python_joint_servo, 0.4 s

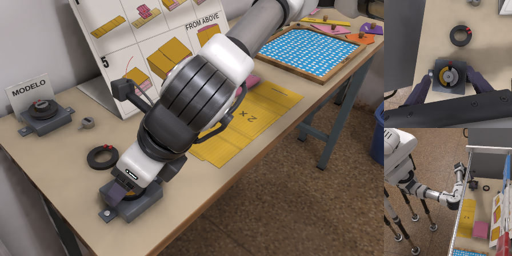R joints -1 93 -98 122 -122 80 89, 521 426 50, 39 31 -87, 63 -78 0, 76. Torso joints 562. Camera 188 485 430, 69 -34 -64, -43 -90 2
arm.servo_j([-0.013, 1.628, -1.709, 2.137, -2.122, 1.393, 1.558])
arm.gripper.move(0.076)
torso.move(0.562)

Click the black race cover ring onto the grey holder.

arm.servo_j([-0.015, 1.653, -1.660, 2.052, -2.062, 1.422, 1.548])
